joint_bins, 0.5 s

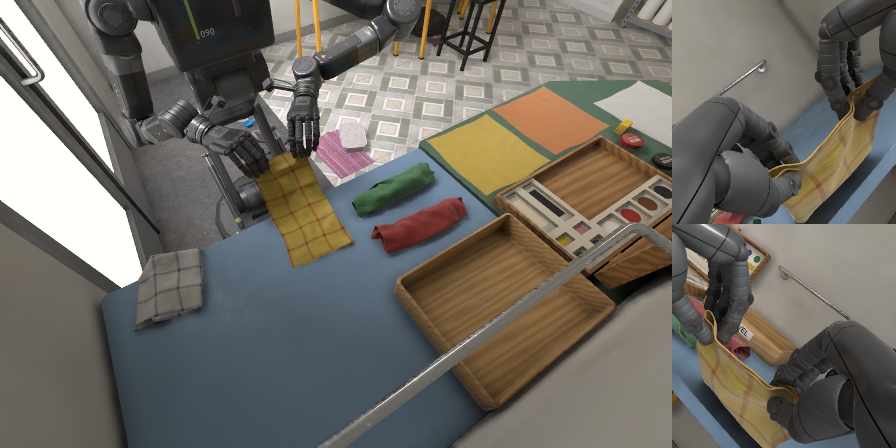R joints -4 15 -14 134 24 -46 -8, 420 -79 111, 56 33 -76, 66 39 65, 0, tips 16 40 123, 21 54 125, 4 53 124, -13 49 121, -27 50 110. L joints 72 44 -107 131 -26 -58 97, 421 16 111, 54 -36 -76, -64 42 -65, 0, tips 16 -40 124, 21 -55 125, 4 -56 125, -13 -51 121, -28 -52 110. Torso joints 266. Base. Camera 992 -210 663, -50 29 -82, 52 85 -2

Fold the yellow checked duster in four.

144 130 129 141 131 90 138 0 128 128 128 128 128 128 128 128 128 128 128 128 128 128 128 145 128 132 141 168 121 113 1 128 128 128 128 128 128 128 128 128 128 128 128 128 128 128 128 128 128 128
